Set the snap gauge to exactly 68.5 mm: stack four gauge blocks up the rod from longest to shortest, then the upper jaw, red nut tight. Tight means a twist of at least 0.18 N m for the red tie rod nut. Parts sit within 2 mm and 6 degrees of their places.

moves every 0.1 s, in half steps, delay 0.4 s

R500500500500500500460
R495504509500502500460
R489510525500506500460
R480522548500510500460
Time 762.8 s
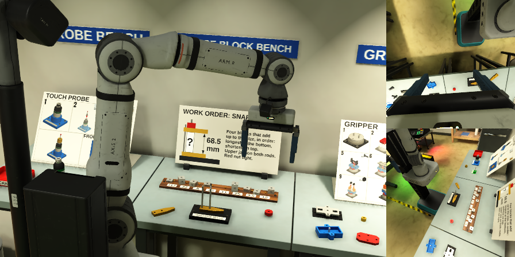C520 R553621531501600500403500525110e463554509

R469532573500516500460
R461540589500520500461
R458542597500522500500
R458544597500522500500
R458544597502522499500
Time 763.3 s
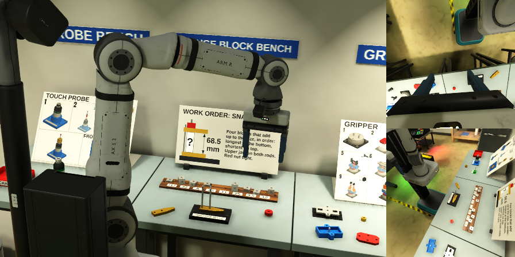C520 R550625538501600500405500530076e462554510

R458546597502522499500
R458544599503522501500
R458544599501522502500
R457544600500522500500
R457546600502522499500
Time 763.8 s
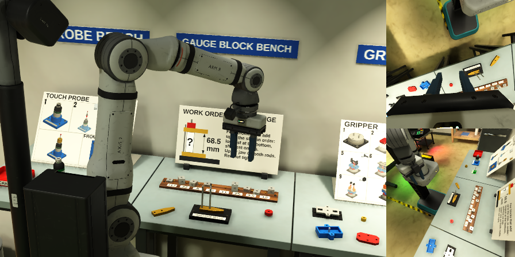C520 R539636564501600500413501549042e464554513

R458544597503522501500
R458544597503522501500
R458544599502522499500
R457546600500522500500
R458544599500522500500
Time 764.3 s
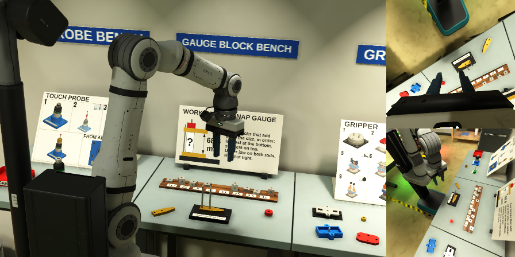C520 R528648589501600500424501565042e470556523

R458544599503522501500
R458544599503522501500
R458546599502522499500
R458546599502522499500
R458546599502522499500
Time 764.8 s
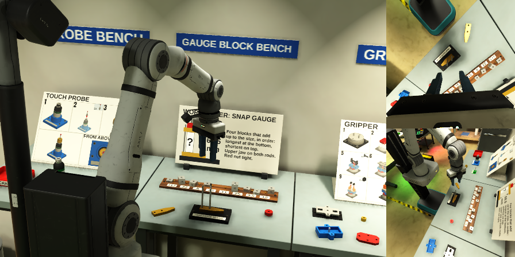C520 R517659615501600499439501579042e475561540

R460544598501522502500
R460550598501522502500
R461556594502522499500
R466568581502522499500
R474582566502524499500
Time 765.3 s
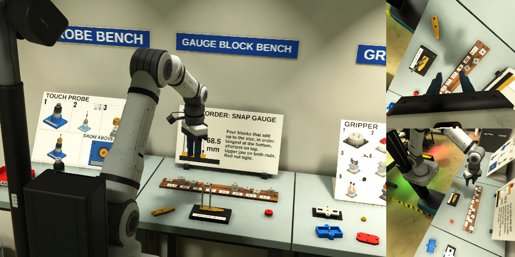C520 R506671641501600499456501590042e476571560

R484580544503522501500
R492560521503516501500
R498534505502508499500
hold
hold
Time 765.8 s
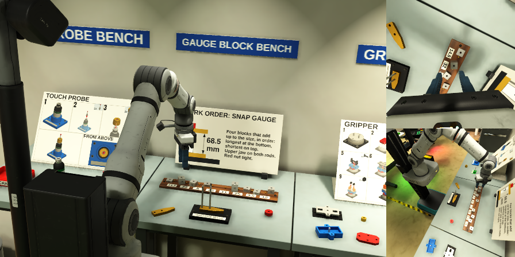C520 R497689662500600499475501597042e475587580

hold
hold
hold
R499506498500502500493
R497514499
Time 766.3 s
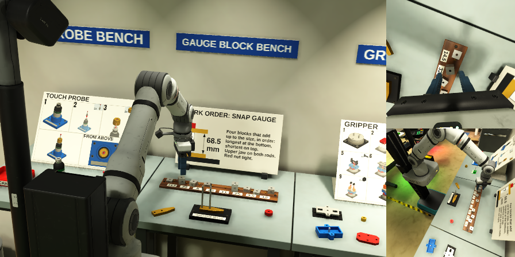C520 R496695663500600500480500598042e475592584

R497526499
R497532499
R499530498
R500520500
R500510500
hold
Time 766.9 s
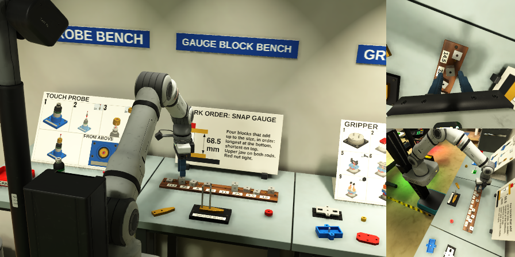C520 R496698663500600500481500598035e475593585

hold
R500498500501500502465
hold
R500498500500500500500
hold
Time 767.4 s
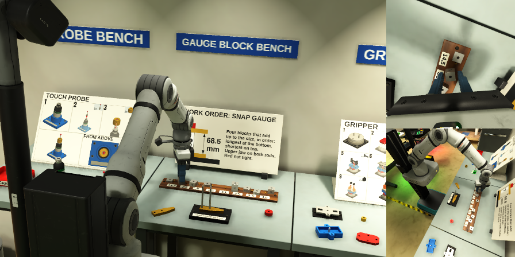C520 R496703663500600500481500598035e476595587

R500500500
hold
hold
hold
R500484500
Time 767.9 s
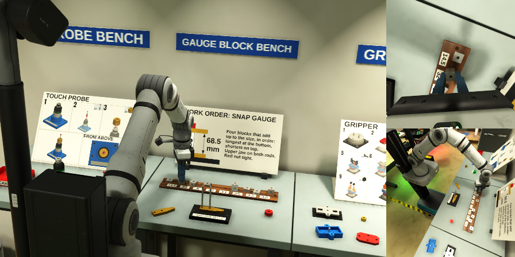C520 R496702663500600500481500598024e476595586

R501464497
R503432492500506500500
R508412483500512500500
R518410461500518500500
R529424437500520500500
R541444419500518500500
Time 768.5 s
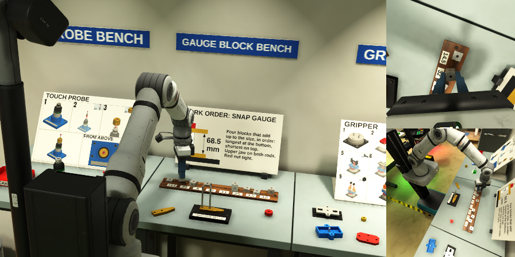C520 R496698663500600500482500598024e475594585

R546458410498518501500
R546466406498518501500
R548466405498516501500
R547472403500516500500
R547480403499518498500
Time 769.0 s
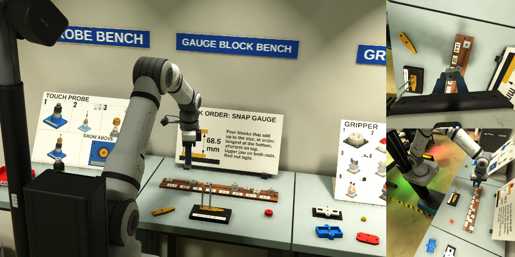C520 R503678649500600501497499600024e476579571

R548490405497518499500
R544496411498516501500
R533500431498512501500
R522502455
R511502480499502498500
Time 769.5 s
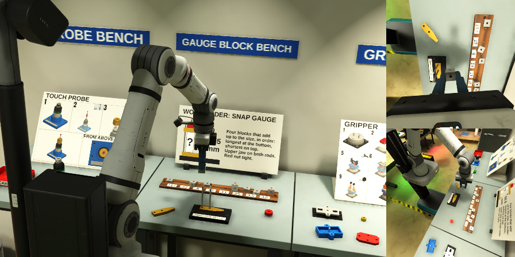C520 R515672623500600501513499599024e478567553

hold
hold
hold
R499506498500502500500
R499512498
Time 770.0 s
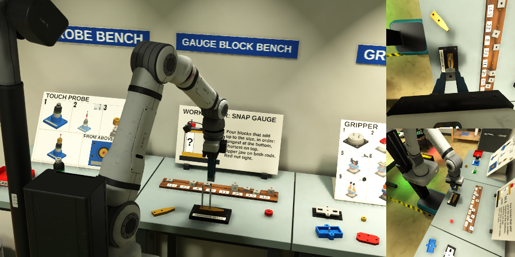C520 R522672610500600500520500598024e479564544

R499516498501502502500
R500516500
R500514500
R500510500
R500506500
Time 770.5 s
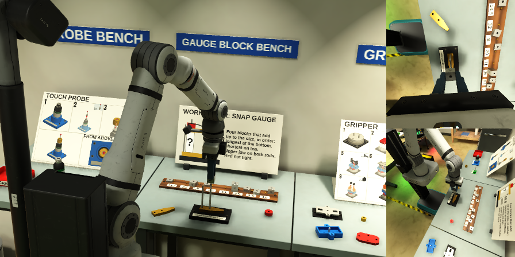C520 R521674610500600500521500598024e479564545

hold
hold
hold
R500508500
R498520501
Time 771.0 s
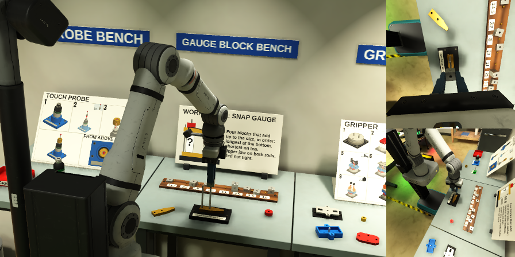C520 R521677610499600500522500598024e481565546

R498538501
R499552498
R500562500
R500562500
R499556498
R499550498
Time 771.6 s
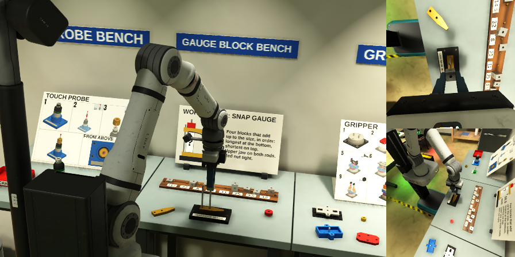C520 R521682610499600500522500598024e482566548

R500536500
R500522500500500500519
hold
hold
hold
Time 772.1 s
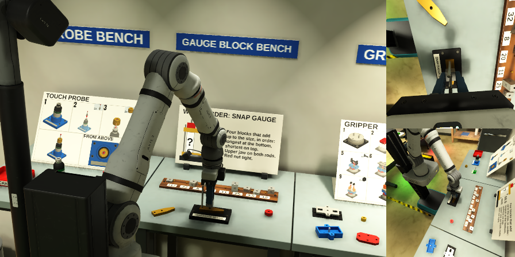C520 R521698610499600500522500598024e486571555

hold
hold
R500486500
R500468500
R500438500
R500416500
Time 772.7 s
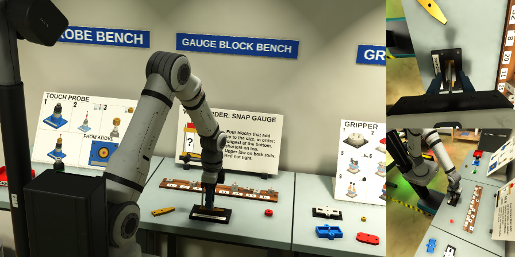C520 R521699610499600500522500598043e487572557

R499404507
R495410518500502500500
R486446552500508500500
R477490582500512500500
R474518599498514501500
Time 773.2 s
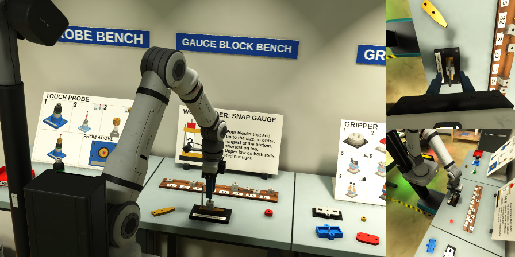C520 R521688610500600501522499598043e484568551

R472524600500514500500
R473524597500514500500
R473524597500514500500
R474530599502514499500
R473536593502512499500
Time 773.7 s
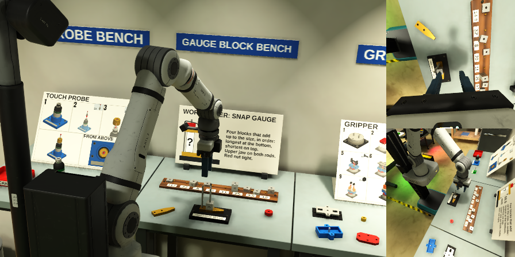C520 R517677625500600500529500596043e481569555

R477552578502514499500
R483566560503514501500
R490560533503512501500
R497540512
R501518502500504500500
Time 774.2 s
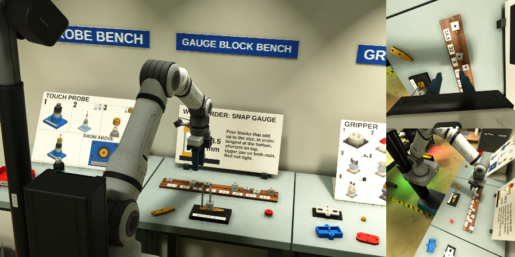C520 R510684651500600500540500591043e481583574

R500506500
hold
hold
hold
hold
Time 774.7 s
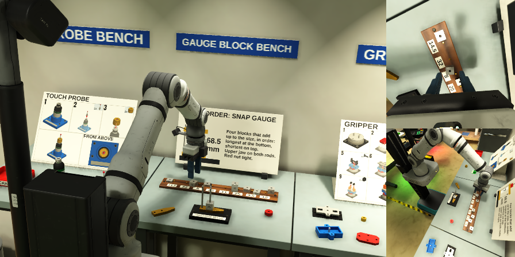C520 R508697659500600500548500588043e481592583

R499508498502502499493
R498516496
R498528496500502500500
R499534498
R500532500500502500500
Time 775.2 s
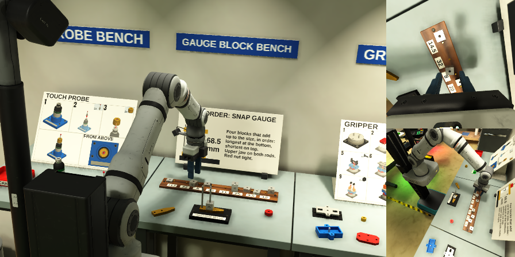C520 R508697659500600500549500587043e481593583

R500522500
hold
R500502500
R500500500500500500465
hold
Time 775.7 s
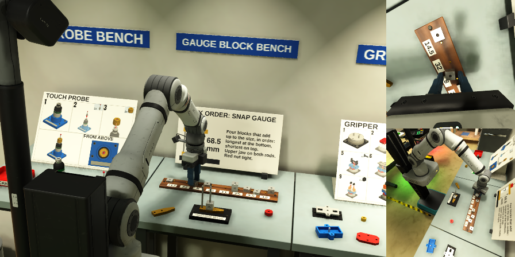C520 R508704659500600501550500586036e482595585

hold
hold
hold
hold
hold
hold
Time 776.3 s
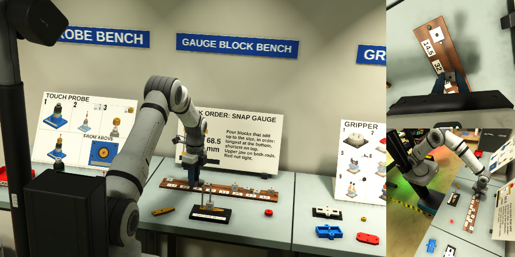C520 R508705659500600501550500586024e482596585

R499482498
R499460498
R503428492500494500500
R506408480500488500500
R514408452500484500500
R522424425500484500500
R526442405498484501500
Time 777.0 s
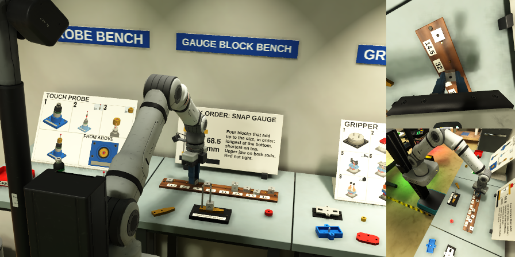C520 R508701659500600501550500586023e482594584

R529456398498484501500
R530466395498484501500
R531472392500484500500
R531482392499484498500
R529492398497486499500
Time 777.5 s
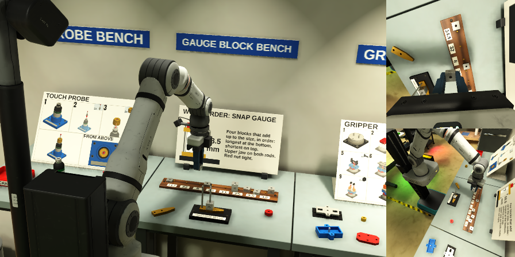C520 R512681645500600501539499592023e481578568

R522498420498490501500
R514502448498492501500
R508502474
hold
hold
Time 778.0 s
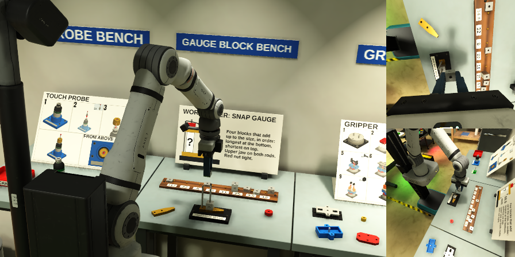C520 R519675617500600501525499597023e480566549

hold
R498504501
R500510500
R500514500
R500514500
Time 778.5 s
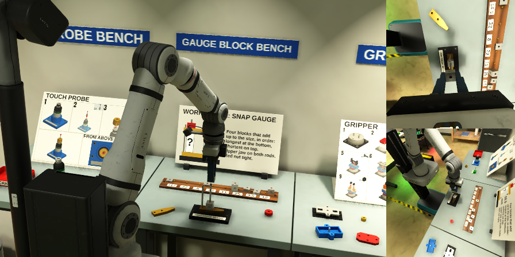C520 R522675610500600500522500598023e480564545

R499512498
R499510498
R500506500
hold
hold
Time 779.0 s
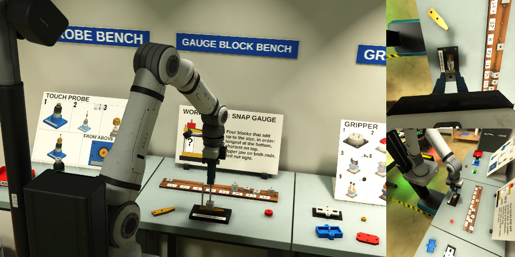C520 R522678610500600500522500598023e481565547

hold
R499510498
R499522498
R500540500
R500550500
R500554500
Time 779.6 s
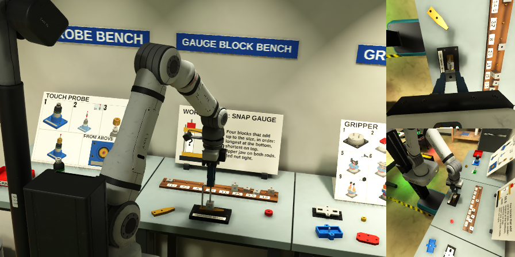C520 R522679610500600500522500598023e481565547

R500550500
R500538500
R500522500502500499519
R500510500
hold
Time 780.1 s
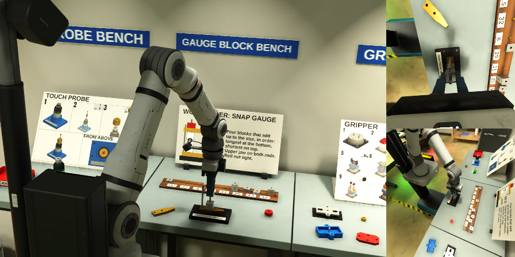C520 R522690610500600500522500598023e484569552

hold
hold
hold
hold
hold
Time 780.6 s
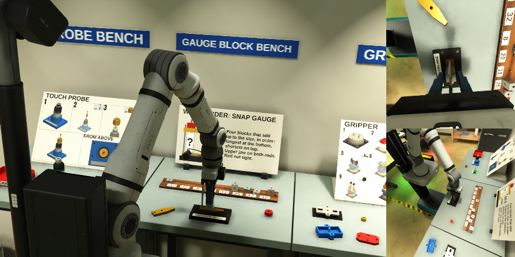C520 R522696610500600501522499598039e486571555

R500484500
R500466500
R499438498
R501420502
R514416516500502500500
R529432531
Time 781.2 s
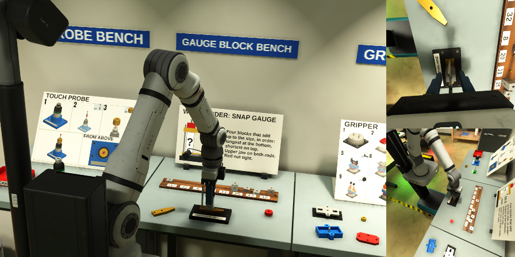C520 R522695610500600501522499598042e486570554

R548470553498504501500
R561506569498506501500
R569524577500508500500
R569526577500508500500
R568524575500506500500
